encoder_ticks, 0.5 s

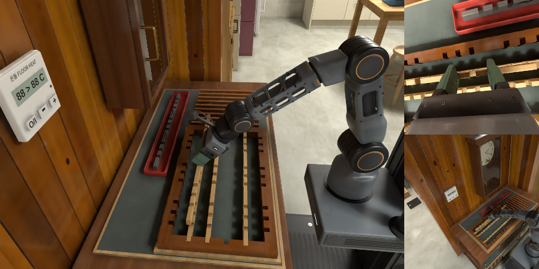R joints -9 10 113 -18 19 25, 564 59 871, 63 -1 -78, -1 -100 0, 58. Torso joints 308. Camera 455 761 1488, 11 -79 -61, -99 -12 -3
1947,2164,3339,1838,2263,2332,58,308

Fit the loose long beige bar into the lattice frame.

1857,2019,3530,1658,2250,2570,48,308
